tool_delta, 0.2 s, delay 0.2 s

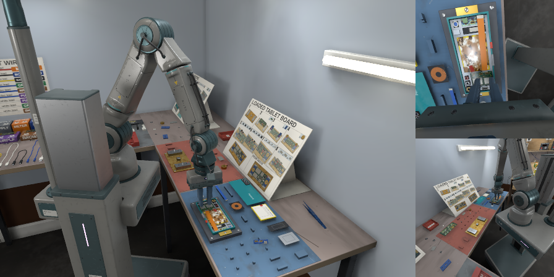R -12 593 790, 1 100 -2, -95 0 -32, 18. Base. Camera 636, 0 41 91, 100 0 0

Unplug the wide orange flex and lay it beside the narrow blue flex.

R504500512500497500500 B500500500
